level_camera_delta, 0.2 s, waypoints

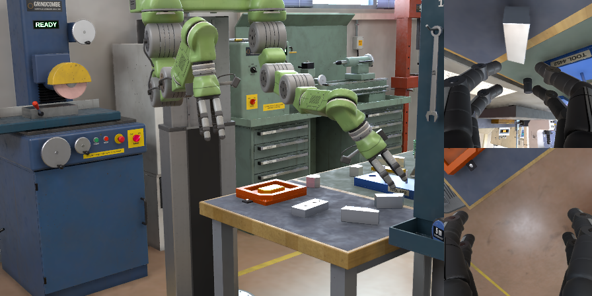R -33 244 1480, 10 99 -6, 12 -7 -99, 126, tips 18 -74 147, 18 74 147, -18 74 147, -18 -74 147. L 464 393 1535, 58 81 -2, 4 0 100, 43, tips 18 29 147, 18 -30 147, -18 -30 147, -18 30 147. Base. Camera 476, -1 19 98, 100 3 0

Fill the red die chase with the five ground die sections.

R500500500 L501520498500500500501t500500500i500500500m500500500r500500500 B500500500
